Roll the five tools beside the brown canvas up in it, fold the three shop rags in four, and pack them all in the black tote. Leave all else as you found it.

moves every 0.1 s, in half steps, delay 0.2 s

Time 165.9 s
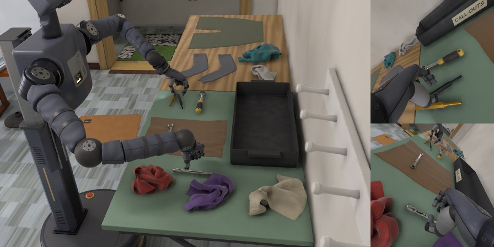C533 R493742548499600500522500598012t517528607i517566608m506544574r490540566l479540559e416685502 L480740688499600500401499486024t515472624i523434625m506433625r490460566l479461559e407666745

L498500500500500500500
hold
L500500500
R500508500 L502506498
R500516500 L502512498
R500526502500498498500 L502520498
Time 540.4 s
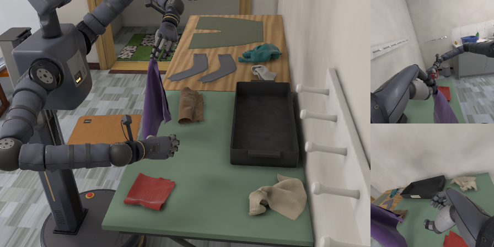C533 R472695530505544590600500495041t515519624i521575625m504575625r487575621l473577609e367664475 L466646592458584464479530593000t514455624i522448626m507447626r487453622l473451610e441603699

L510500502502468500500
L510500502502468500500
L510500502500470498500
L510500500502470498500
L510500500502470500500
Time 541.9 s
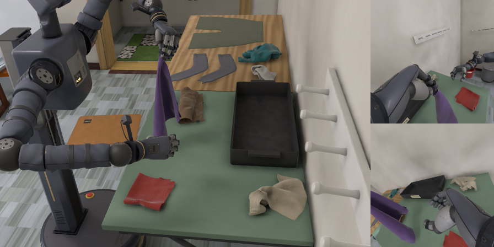C533 R472695529505544590600500495041t515519624i521575625m504575625r487575621l473577609e367664475 L473646592486585449430528566000t514455624i523448626m507448626r487453622l473451610e424586697

hold
hold
hold
hold
hold
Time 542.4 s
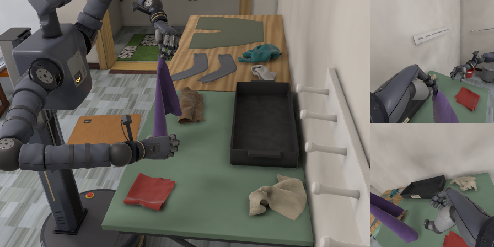C533 R472695529505544590600500495041t515519624i521575625m504575625r487575621l473577609e367664475 L473646592486585449430528566000t514455624i523448626m507448626r487453622l473451610e424586697

hold
hold
hold
hold
hold
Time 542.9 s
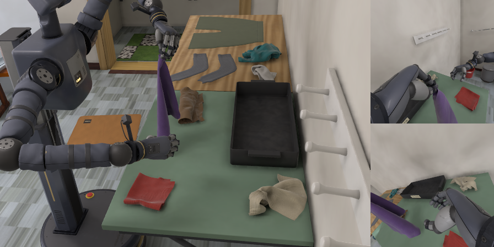C533 R472695529505544590600500495041t515519624i521575625m504575625r487575621l473577609e367664475 L473646592486585449430528566000t514455624i523448626m507448626r487453622l473451610e424586697

hold
hold
hold
hold
hold
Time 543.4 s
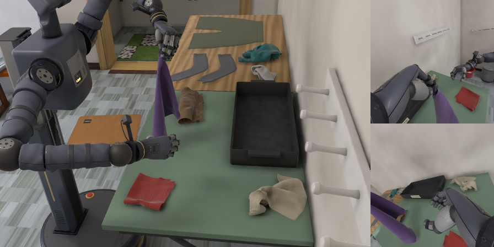C533 R472695530505544590600500495041t515519624i521575625m504575625r487575621l473577609e367664475 L473646592485585449430528566000t514455624i523448626m507448626r487453622l473451610e424586697

hold
hold
hold
hold
hold
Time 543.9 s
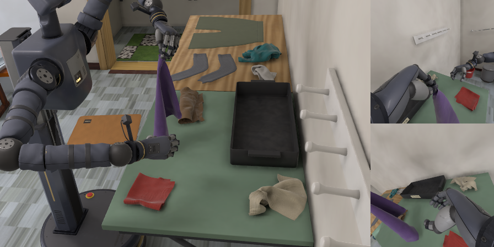C533 R472695530505544590600500495041t515519624i521575625m504575625r487575621l473577609e367664475 L473646592486585449430528566000t514455624i523448626m507448626r487453622l473451610e424586697

hold
hold
hold
hold
hold
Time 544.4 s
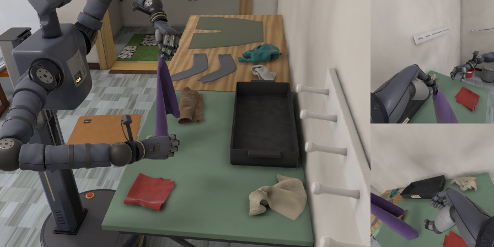C533 R472695530505544590600500495041t515519624i521575625m504575625r487575621l473577609e367664475 L473646592486585449430528566000t514455624i523448626m507448626r487453622l473451610e424586697

hold
hold
hold
hold
hold
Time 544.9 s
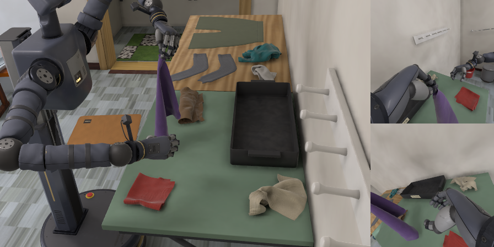C533 R472695530505544590600500495041t515519624i521575625m504575625r487575621l473577609e367664475 L473646592485585449430528566000t514455624i523448626m507448626r487453622l473451610e424586697

hold
hold
hold
hold
hold
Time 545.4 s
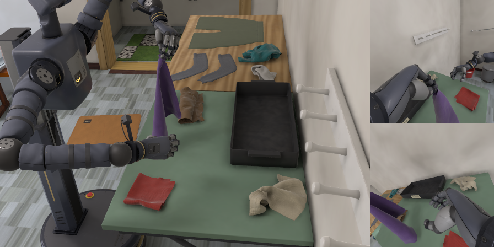C533 R472695530505544590600500495041t515519624i521575625m504575625r487575621l473577609e367664475 L473646592486585449430528566000t514455624i523448626m507448626r487453622l473451610e424586697

hold
hold
hold
hold
hold
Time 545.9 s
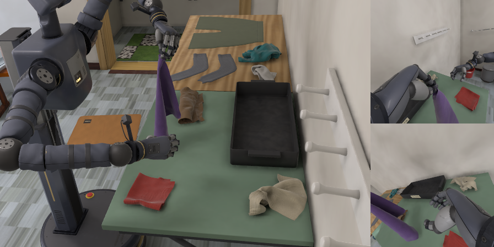C533 R472695530505544590600500495041t515519624i521575625m504575625r487575621l473577609e367664475 L473646592485585449430528566000t514455624i523448626m507448626r487453622l473451610e424586697

hold
hold
R515502515502492500500
R530504533502482500500
R545508548500474500500
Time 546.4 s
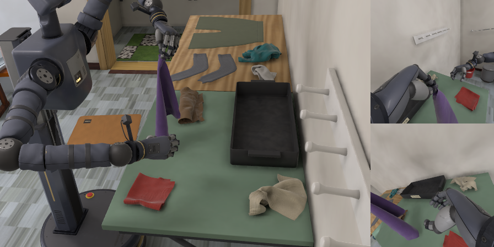C533 R473695531503544590600500497041t515519624i521575625m504575625r487575621l473577609e369666475 L473646592486585449431528566000t514455624i523448626m507448626r487453622l473451610e424586697

R553510558500468500500
R550510564502466500500
R543510566502468500500
R537508567500468500500e591522546
R530510570500468500500e588514549
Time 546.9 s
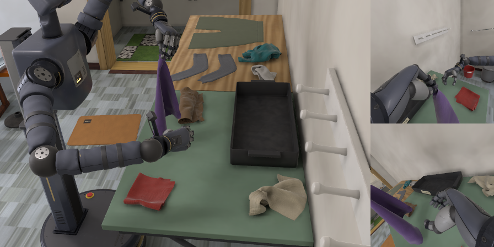C533 R484697546477542588597501525041t515519624i521575625m504575625r487575621l473577609e393679484 L473646592486585449430528566000t514455624i523448626m507448626r487453622l473451610e424586697

R524510570502468500500e581512552
R517512573502466500500 L500500500
R515512575502466500500
R515514575500468500500
R512514570500470500500
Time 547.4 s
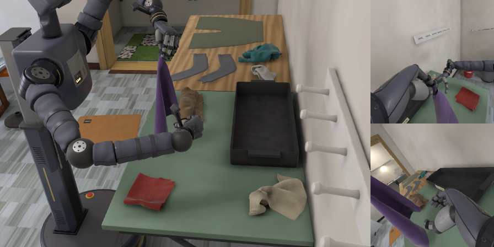C533 R489700565450541577584500554041t515519624i521575625m504575625r487575621l473577609e416682499 L473646592486585449430528566000t514455624i523448626m507448626r487453622l473451610e424586697

R511512564500474500500
R508510551502480500500
R506506538502484500500
R502504521
R501500506
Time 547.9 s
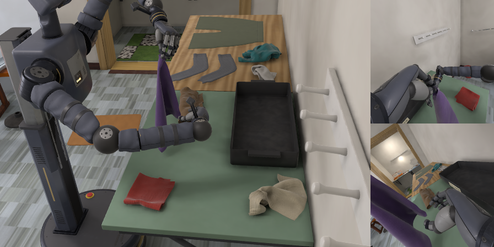C533 R491703579435540565571500571041t515519624i521575625m504575625r487575621l473577609e428683514 L473646592486585449430528566000t514455624i523448626m507448626r487453622l473451610e424586697

hold
hold
hold
hold
hold
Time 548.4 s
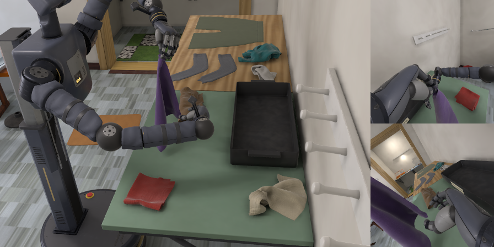C533 R491703581434540563569500572041t515519624i521575625m504575625r487575621l473577609e430682517 L473646592486585449430528566000t514455624i523448626m507448626r487453622l473451610e424586697

hold
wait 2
R496500501498508500500
R490500500498516498500e470506459
R484504497498524498500
R482506498498530498500
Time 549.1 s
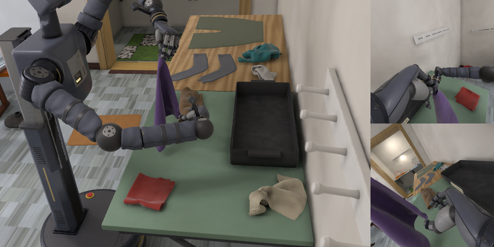C533 R491704581436541565572501570041t515519624i521575625m504575625r487575621l473577609e427683513 L473646592485585449430528566000t514455624i523448626m507448626r487453622l473451610e424586697

R480506500498532498500
R479506502498532500500t500501500r500499500l500499500
R482508508498530500500t501506500i500497500m500499500
R482510517498526498500t500503500m500497500r500497500l500497500
R484514525498522498500t501509498i500495499m500497499l500498500
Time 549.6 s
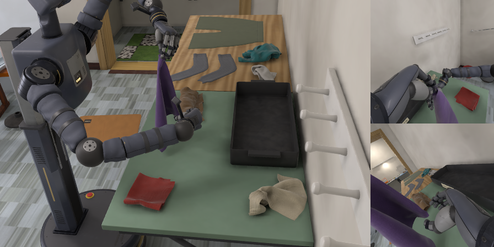C533 R487705582457543580588500547041t515519624i521575625m504575625r487575621l473577609e412686499 L473646592485585449430528566000t514455624i523448626m507448626r487453622l473451610e425586697

R488514530500520500500t499500500i500499500m500497500l500498500
R492510529500516500500t500504500i500498500m500499500e492494490
R495508525498512500500t500497501i500501501
R497504514
R497502504500502500500
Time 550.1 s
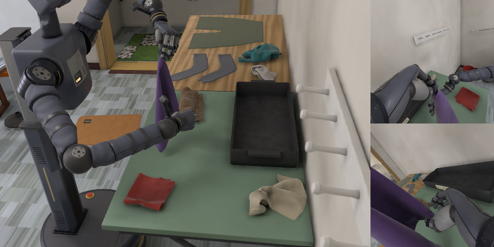C533 R484708588472544585595500531031t515525624i521571625m504572625r487572621l472574609e408687496 L473646592485585449430528566000t514455624i523448626m507448626r487453622l473451610e425586697

R500500500t500498500
hold
hold
hold
hold
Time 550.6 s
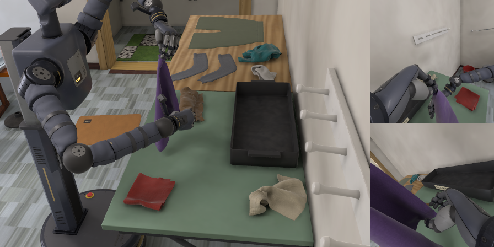C533 R484709590475544586596500528034t515522624i521572626m504572625r487572621l472574609e408686495 L473646592485585449430528566000t514455624i523448626m507448626r487453622l473451610e424586697

Rt500501500i500497499m500499500r500499500l500498500
Rt500505500i500493499m500496500r500495500l500495500
Ri500495500m500496500l500495500
Rt500504500i500496500m500496500r500495500l500495500
Rt500504500i500496500m500496500r500495500l500495500
Ri500495500m500496500r500495500l500495500
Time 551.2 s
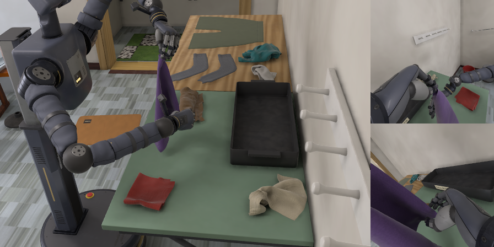C533 R484709590475544586596500528026t515526624i521566625m504568625r487568621l472569609e408686495 L473646592485585449430528566000t514455624i523448626m507448626r487453622l473451610e424586697

Rt500504500i500496500m500496500r500495500l500495500
Rt500504500i500496500m500496500r500495500l500495500
Rt500504500i500495500m500496500r500495500l500495500
Rt500504500m500495500r500495500l500495500
Rt500504500i500495500m500495500r500495500l500495500
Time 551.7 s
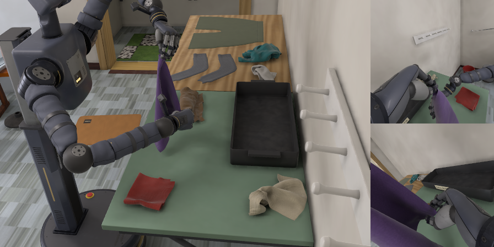C533 R484709590475544586596500528014t515532624i521560625m504562625r487560621l472561609e408686495 L473646592485585449430528566000t514455624i523448626m507448626r487453622l473451610e424586697

Rt499504500i500495500m500495500r500495500l500495500
Rt499504500i500495500m500495500r500495500l500495500
Rt500504500i500495500m500495500r500495500l500495500
Rt500505500i500494499m500495500r500495500l500495500
Rt500506500m500495500r500496500
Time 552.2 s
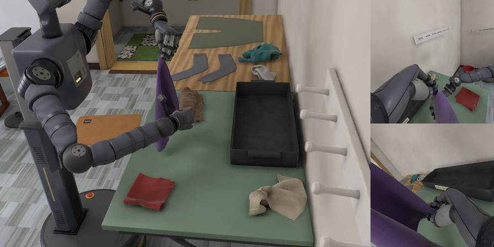C533 R484709590475544586596500528001t515537625i521553626m504554625r487552622l472553609e408686495 L473646592485585449430528566000t514455624i523448626m507448626r487453622l473451610e424586697

Rt500507500m500495500
Rt501513496i499492497m500497498
Rt504529488i498483493m500493496
Rt506541478i497476488m501488493
Rt506542476i497475487
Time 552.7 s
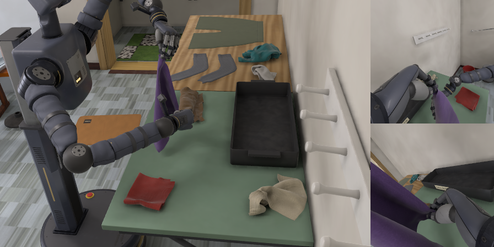C533 R484709590475544586596500528000t514538626i521552626m504550626r487547622l472549609e408686495 L473646592485585449430528566000t514455624i523448626m507448626r487453622l473451610e424586697

hold
Rt507537478
hold
hold
hold
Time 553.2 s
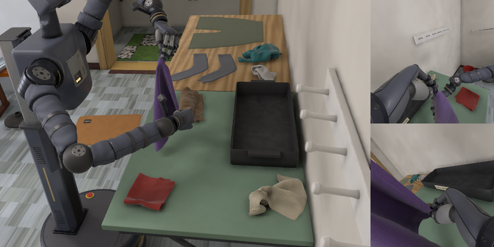C533 R484709590475544586596500528000t513545624i522551626m502549625r487547622l472549609e408686495 L473646592485585449430528566000t514455624i523448626m507448626r487453622l473451610e425586697

hold
hold
hold
hold
hold
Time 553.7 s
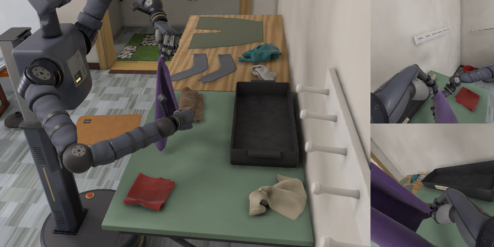C533 R484709590475544586596500528000t513545623i522551626m502549625r487547622l472549609e408686495 L473646592486585449430528566000t514455624i523448626m507448626r487453622l473451610e424586697

hold
hold
hold
hold
hold
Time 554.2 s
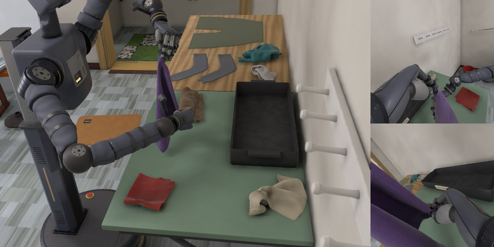C533 R484709590475544586596500528000t513545623i522551626m502549625r487547622l472549609e408686495 L473646592486585449430528566000t514455624i523448626m507448626r487453622l473451610e424586697

hold
hold
hold
hold
hold
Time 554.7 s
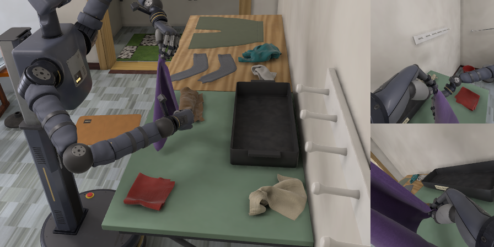C533 R484709590475544586596500528000t513545623i522551626m502549625r487547622l472549609e408686495 L473646592486585449430528566000t514455624i523448626m507448626r487453622l473451610e424586697

hold
hold
hold
hold
hold
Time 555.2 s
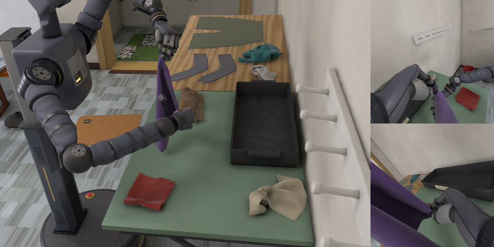C533 R484709590475544586596500528000t513545623i522551626m502549625r487547622l472549609e408686495 L473646592486585449430528566000t514455624i523448626m507448626r487453622l473451610e424586697

hold
hold
hold
hold
hold
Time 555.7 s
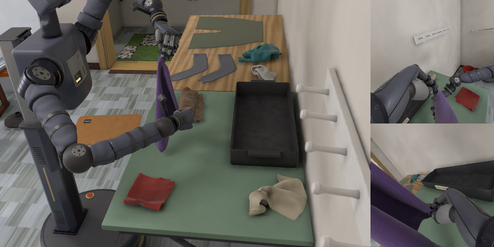C533 R484709590475544586596500528000t513545623i522551626m502549625r487547622l472549609e408686495 L473646592486585449430528566000t514455624i523448626m507448626r487453622l473451610e424586697

hold
hold
hold
R496498489495502497500 L504502511500504500500
R493494476487506493500 L508504522502510498500
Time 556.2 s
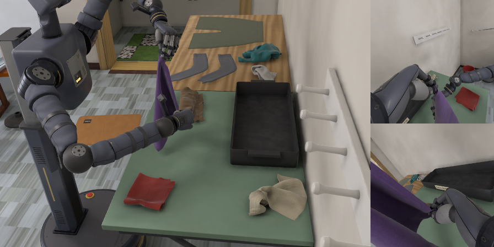C533 R484709590475544586596500528000t513545623i522551626m502549625r487547622l472549609e408686495 L473646592485585449430528566000t514455624i523448626m507448626r487453622l473451610e424586697

R491488467481510492500 L511508533504516499500
R487484463480512490500t507535479 L512512539505520497500
R487484463478512489500 L514514540505520497500
R487484465476512489500 L513516535505520497500
R487482467476512489500 L513518533505520497500
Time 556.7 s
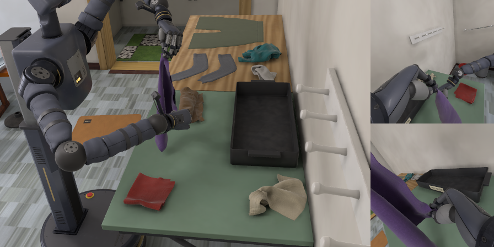C533 R483707583483556581597497522000t513545623i522552626m502549625r487547622l472549609e404678489 L475648598481586453438527574000t514455624i523449626m507448626r487453622l473451610e427591703

R489480467476512489500 L512518531505520497500
R490478471475512491500 L512520531505520497500
R489474473477512493500e484470486 L510524529505520495500
R489472473477514493500e486472489 L511526527503520495500e523538515
R491470476475514491500 L511528527503520495500e527546518
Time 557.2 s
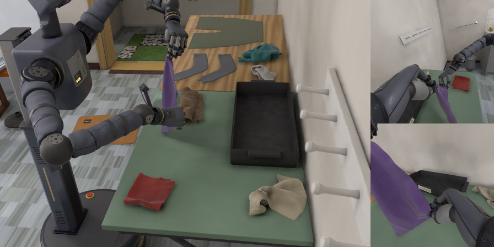C533 R480703574499574568599491512000t513546623i522552626m502548625r487547622l472549609e398667483 L478653608476589461454525585000t514454623i522449626m507447626r487453622l473451610e432599708

R492468478475514491500 L511530525503520496500e528548514
R494468482477512493500 L510532521503520496500e525544507
R493468486477514495500 L509534516503520495500e524536501
R492466490475514495500 L508532512503520495500
R493466492475514495500 L508532510503520495500
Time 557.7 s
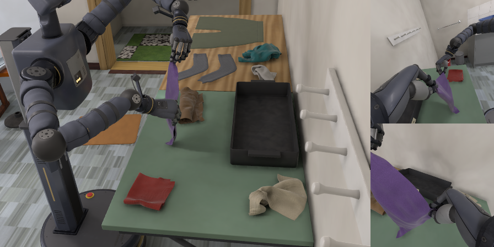C533 R478695567512586549599485502000t513546623i522552626m502548625r487547622l472549609e395661480 L481661615473591469472524593000t513454623i522449626m507446627r487453622l473451610e439611712

R495466495477514495500 L507536508503520495500
R495466497477516495500 L507536506501520494500
R495466497476516497500 L507536506501518496500
R494466499478514497500 L507534506503518496500
R496468499480512496500t507534480 L505530503503516495500
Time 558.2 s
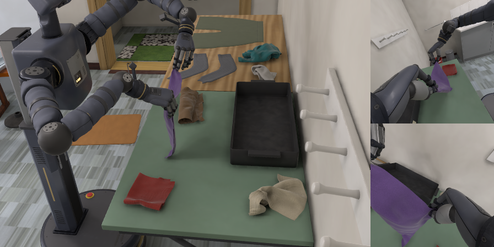C533 R477686563522594526597479492000t513546623i522552626m502548625r487547622l472549609e401657483 L483670618473593476491522597000t513454623i522449626m507446627r487453622l473451610e445617710

R498476502484510497500 L502524500501512496500
R498482502488508499500 L500518498500510498500
R498490502492504500500 L502510500
hold
hold
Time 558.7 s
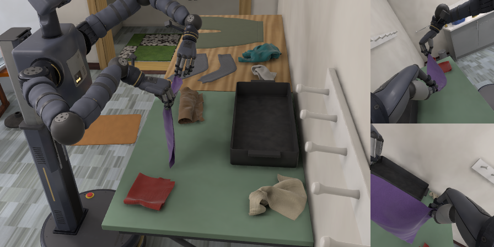C533 R476679563527596508596475485000t513546623i522552626m502549625r487547622l472549609e410652487 L484678619472594481505521598000t513454623i522449626m507445627r487453622l473451610e449622706

L498500500
hold
hold
hold
hold
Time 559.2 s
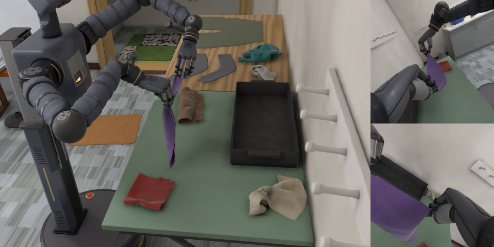C533 R476679563527596507596474486000t513546623i522552626m502549625r487547622l472549609e410651488 L485678619473594481506521598000t513454623i522449626m507445627r487453622l473451610e449622706

hold
hold
hold
hold
hold
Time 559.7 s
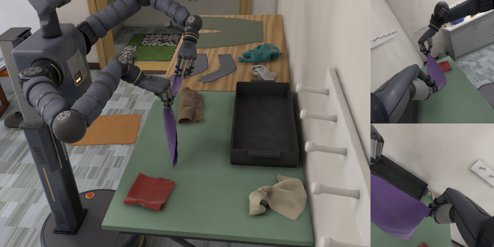C533 R476679563527596507596474486000t513546623i522552626m502549625r487547622l472549609e410651488 L485678619472594481506521598000t513454623i522449626m507445627r487453622l473451610e449622706

R511496494500500498500 L512496501500500498500
R525492489499500496500 L526492503
R536490483499500494500 L538490504499500496500
R545490481499500494500e498496498 L547490502499500496500
R547492481499500494500e500494498 L551490502501500496500
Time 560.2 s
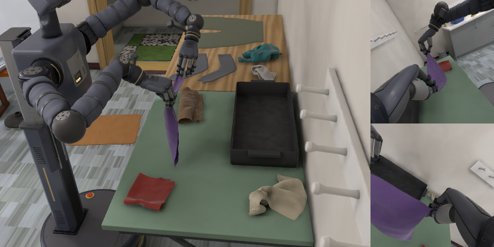C533 R479677561529596506595472486000t513546623i522552626m502549625r487547622l472549609e410652487 L488677619474595482506521598000t513454623i522449626m507445627r487453622l473451610e450623704

R546492485500500492500 L551492501501498494500
R548494488500500492500 L549496498500498492500
R549498490499500494500 L548498496500498492500
R551500490 L550500494500498492500
R551500490 L550500494500498490500
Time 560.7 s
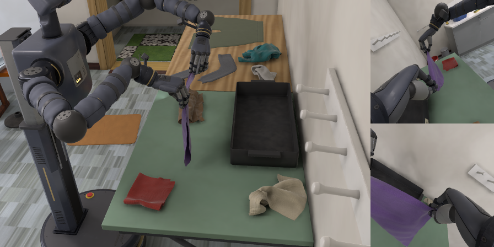C533 R491676557534594506593467486000t513547623i522552626m502549625r487547622l472549609e411651488 L501676619478596481506521598000t513454623i522449626m507445627r487453622l473451610e454624698

R547500491 L546500493500498490500
R540500492 L540502494500498492500
R532500492 L531502496499498494500
R526500495 L523502499499498494500
R513500497 L512500501
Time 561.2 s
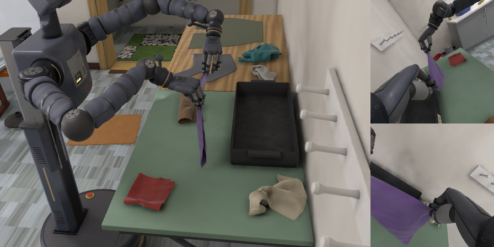C533 R504676555535594506593466486000t513547623i522552626m502549625r487547622l472549609e416653492 L514676617486597480506521598000t513454623i522449626m507445627r487453622l473451610e458628689

Re500494500 L504500501500500498500
hold
hold
hold
L500500502
